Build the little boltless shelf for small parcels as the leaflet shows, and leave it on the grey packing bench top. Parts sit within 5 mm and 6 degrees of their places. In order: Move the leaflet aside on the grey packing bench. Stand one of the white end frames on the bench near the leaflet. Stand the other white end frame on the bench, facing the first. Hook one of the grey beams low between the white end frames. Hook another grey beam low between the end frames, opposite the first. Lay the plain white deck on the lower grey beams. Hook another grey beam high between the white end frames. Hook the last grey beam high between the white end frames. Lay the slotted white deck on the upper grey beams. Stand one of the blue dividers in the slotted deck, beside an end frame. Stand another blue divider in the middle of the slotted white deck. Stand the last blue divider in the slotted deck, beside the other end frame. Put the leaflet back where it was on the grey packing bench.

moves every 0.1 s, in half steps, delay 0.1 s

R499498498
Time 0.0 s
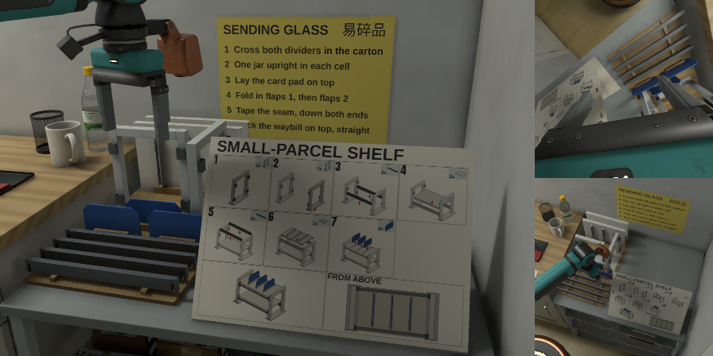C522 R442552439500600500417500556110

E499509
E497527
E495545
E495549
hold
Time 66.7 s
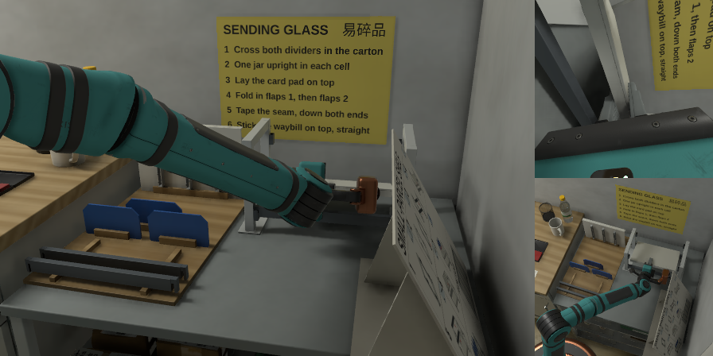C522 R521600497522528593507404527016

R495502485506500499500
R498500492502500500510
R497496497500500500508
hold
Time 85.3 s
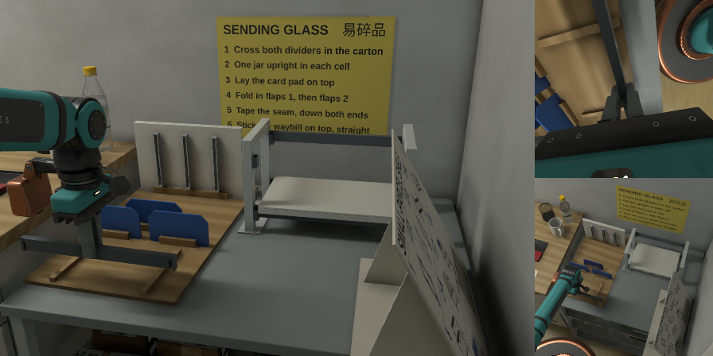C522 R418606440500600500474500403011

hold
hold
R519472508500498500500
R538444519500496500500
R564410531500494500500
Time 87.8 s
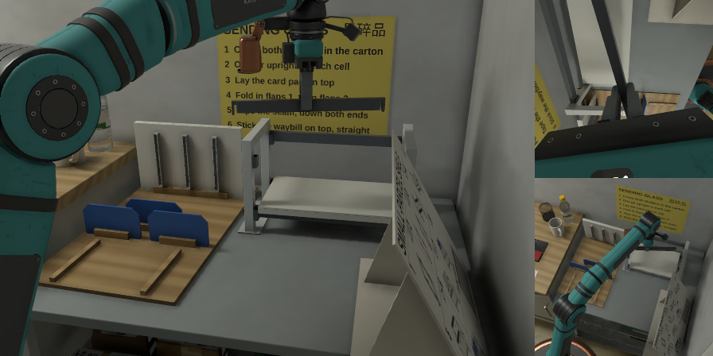C522 R516556490499600499504499400011

R549586523
R517572509
R504554500
R498528498
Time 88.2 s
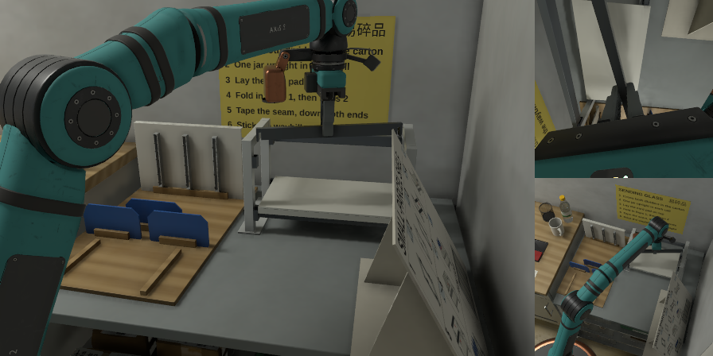C522 R525571495500600500507500400011

R498512498
hold
hold
hold
R495498486500510500500
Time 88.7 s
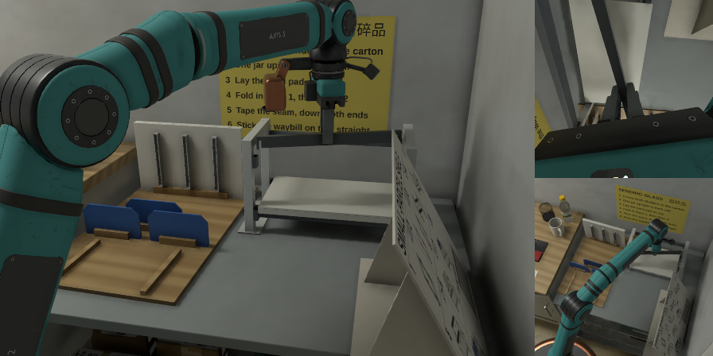C522 R525574495500600500507500400011

R492500471500522500500
R489502459500530500500
R489502458500532500500
R489502460500532500500
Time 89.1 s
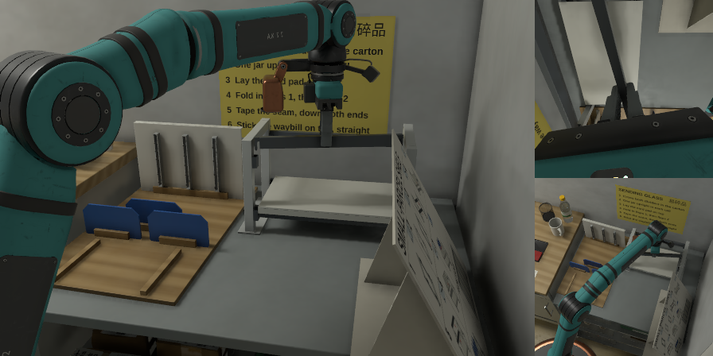C522 R524574491500600500497500400011

R489504463500530500500
R491510473500522500500
R493516485
R497522497
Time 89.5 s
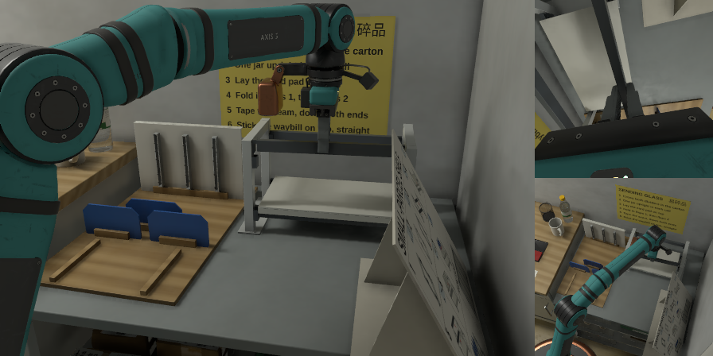C522 R522576484500600500478500402011

R500524500
R500524498
R498520498
R498514498
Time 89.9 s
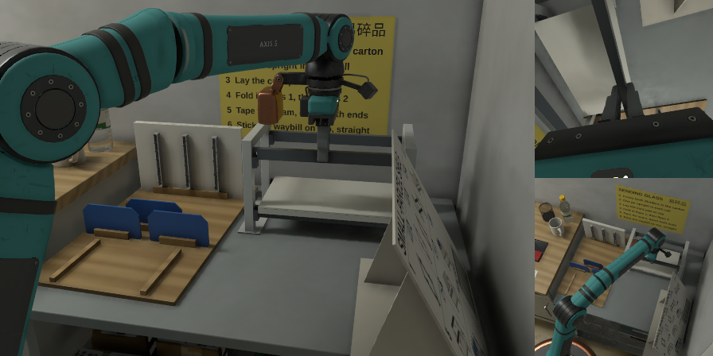C522 R522580484500600500478500403011

R498506498500500500518
hold
hold
hold
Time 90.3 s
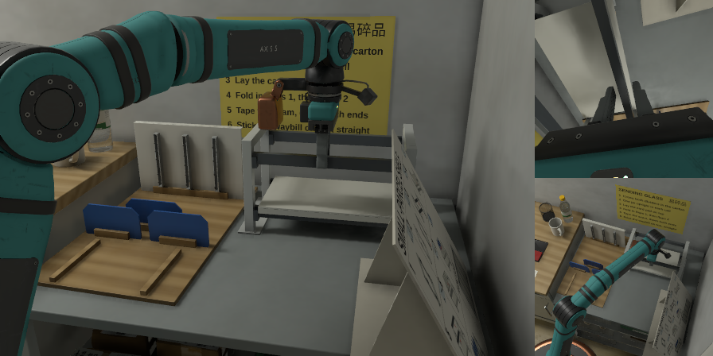C522 R522582484500600500478500403029

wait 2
R491468504
R479440515500500500507
R446426541
R414440565500502500500
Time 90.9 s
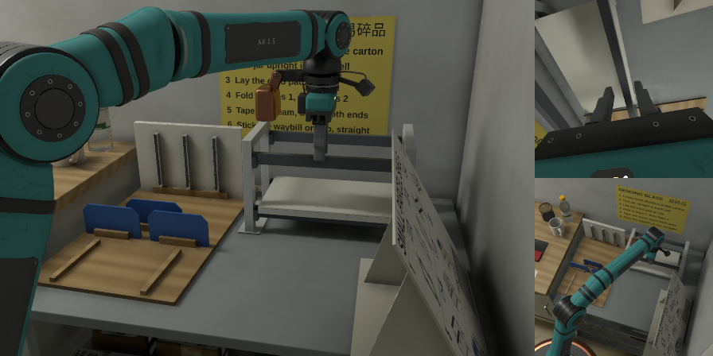C522 R520576486500600500478500403036

R390454584
R383458590
R382460591
R381462590500502500500
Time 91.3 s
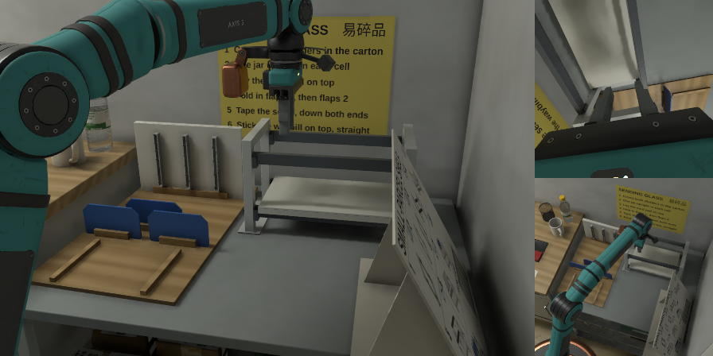C522 R502568500500600499477499403036

R381464590
R380468590
R380474591502502501500
R380482591
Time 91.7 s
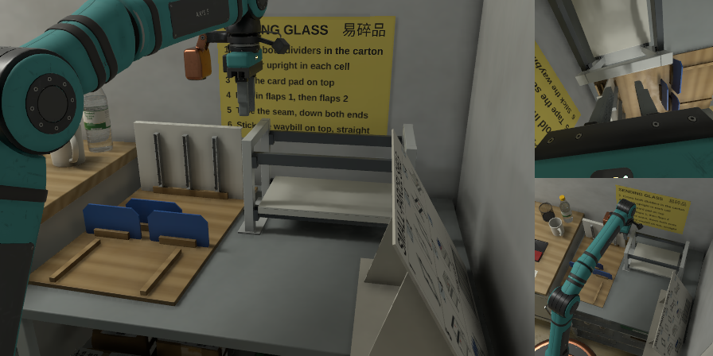C522 R481562517500600499476499403036

R380490590
R382502588
R396522578500502502500
R417538562
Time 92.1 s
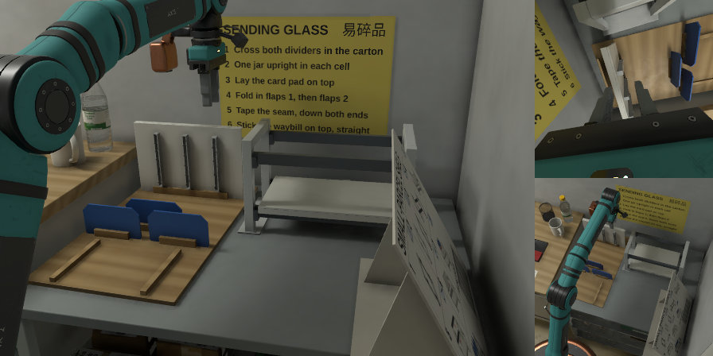C522 R460562533500600499475500403036

R448548538
R474542517
R491528505
hold
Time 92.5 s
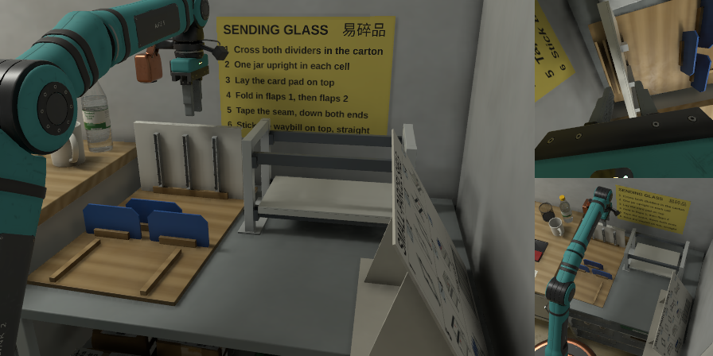C522 R451570540500600499474499403036

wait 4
R501496496
hold
hold
R501520498
R501546498
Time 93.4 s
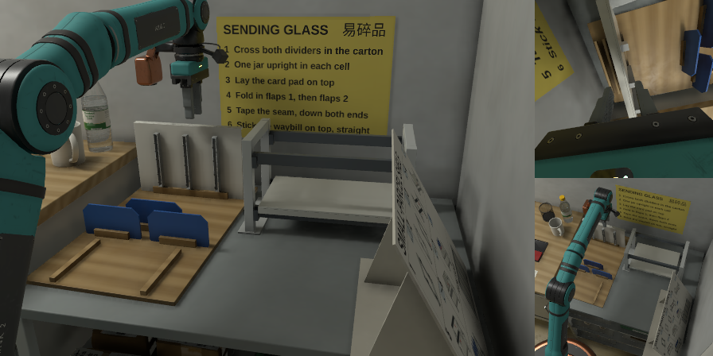C522 R451571540499600500474499403036

R501572498
R501576496
R501562496
R499544496
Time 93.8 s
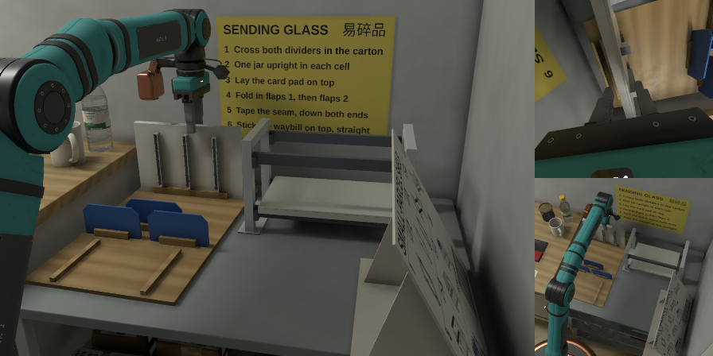C522 R451581540499600499474499403036

R499522496
hold
hold
hold
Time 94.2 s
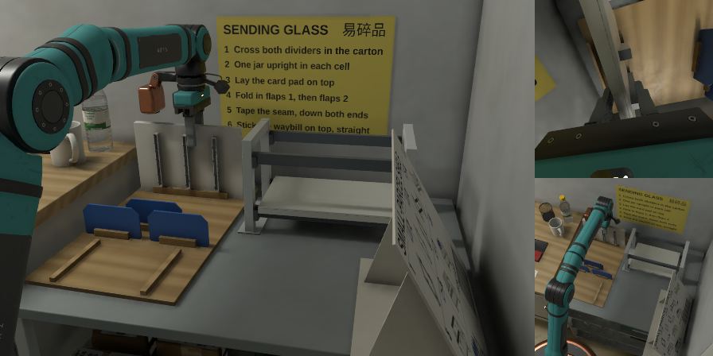C522 R451587540499600500474499403036

R501496498502500499464
hold
hold
hold
